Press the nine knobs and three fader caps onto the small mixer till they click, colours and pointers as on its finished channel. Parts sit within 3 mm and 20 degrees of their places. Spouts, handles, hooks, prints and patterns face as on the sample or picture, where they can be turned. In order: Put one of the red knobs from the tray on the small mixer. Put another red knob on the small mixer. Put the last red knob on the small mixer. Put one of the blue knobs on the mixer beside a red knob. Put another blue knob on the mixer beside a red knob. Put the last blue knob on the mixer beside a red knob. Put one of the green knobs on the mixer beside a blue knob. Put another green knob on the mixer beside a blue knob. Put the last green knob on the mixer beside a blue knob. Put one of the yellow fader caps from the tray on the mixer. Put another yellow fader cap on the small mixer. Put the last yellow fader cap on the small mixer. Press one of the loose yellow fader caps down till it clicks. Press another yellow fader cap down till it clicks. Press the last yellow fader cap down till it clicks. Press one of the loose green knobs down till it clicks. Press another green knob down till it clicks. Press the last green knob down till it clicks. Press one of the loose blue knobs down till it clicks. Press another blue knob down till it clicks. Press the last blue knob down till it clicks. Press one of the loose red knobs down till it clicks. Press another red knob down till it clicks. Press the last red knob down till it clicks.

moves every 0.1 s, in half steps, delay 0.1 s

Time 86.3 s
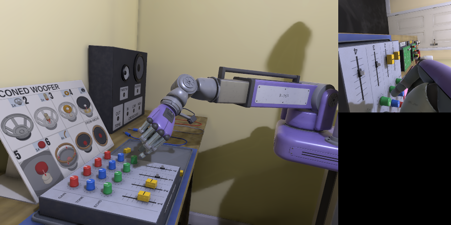C512 R490557393437576487520500402012t515526621i515569623m506536587r492531578l482532569e535517438

R464510597502458499500
R463514599502456499500l500500501
R463516601502456499500
R463518599502456499500
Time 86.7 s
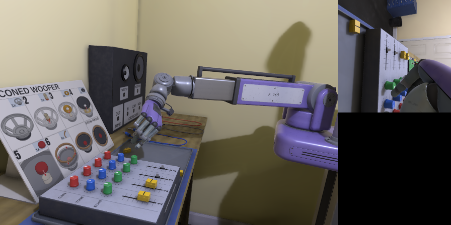C512 R483559412443576469548500412012t515526621i515569623m506536587r492531578l482532570e518519457

R462522597502458499500
R462532595502458501500
R466540590502460499500
R475544569504468499500
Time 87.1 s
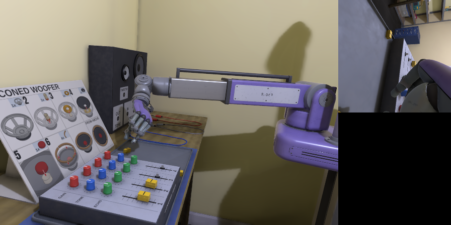C512 R476564431454576454572501430012t515526621i515569623m506536587r492531578l482532570e500524474

R483542544504480499500
R494530522
R498516509
hold
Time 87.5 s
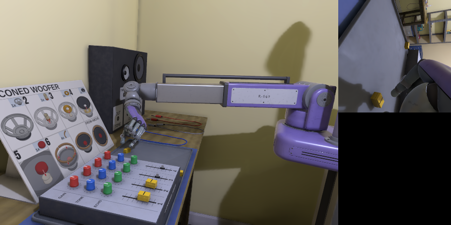C512 R473571439460576449580501440012t515526621i515569623m506536587r492531578l482532570e494529479

R502500499
hold
hold
R502508499t500502501i500495500
R502516499t501506500i501493499
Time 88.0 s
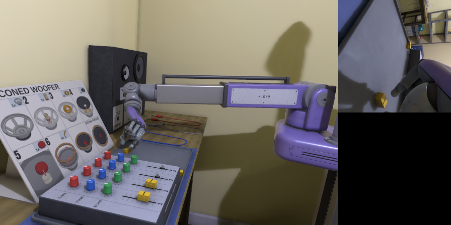C512 R473572439460577450580502440012t515526621i515569623m506536587r492531578l482532570e494529478

R502520499t501509500
R502516501t500510500
R502508501t500503500i500498500
Rt499503500i500496499
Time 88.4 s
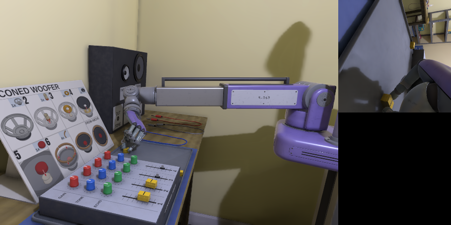C512 R473576439460577450580502440000t515535622i516562622m506536587r492531578l482532570e494533478

Rt500502499i499503500
Rt501510496i501496499m500499497r500499497l501500498
Rt503516493i502488497m500498496r500499496l501499496
Rt502515493i502485496m500498496r500499496
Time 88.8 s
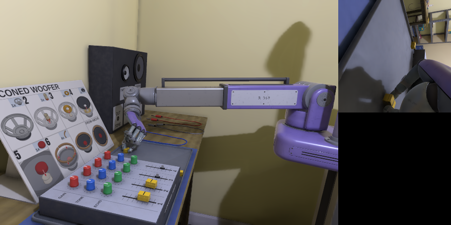C512 R473576439460577450580502440000t515538621i516563622m506536586r492531577l482532569e494533478

R502494501i502484496m500498496r500499496l501499496
R504484499t501513495m501498496r500499496l502500496
R508462490500504500500i503484495m501499496r500499496
R516444475500512500500t502516494i503481494m500499496r500499496l501500496
